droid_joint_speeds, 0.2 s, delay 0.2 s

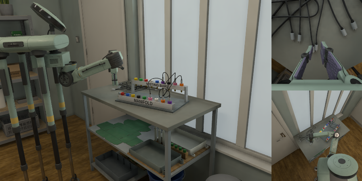R joints 19 108 -82 118 -70 88 103, 530 284 864, 0 0 -100, -5 -100 0, 24. Torso joints 573. Base. Camera 644 -1546 1313, 3 96 -27, 100 -4 -4

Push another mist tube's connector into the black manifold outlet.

[0.06, -0.03, -0.16, -0.19, -0.09, -0.06, 0.10, 0.80, 0.000, 0.000, 0.000, 0.00]
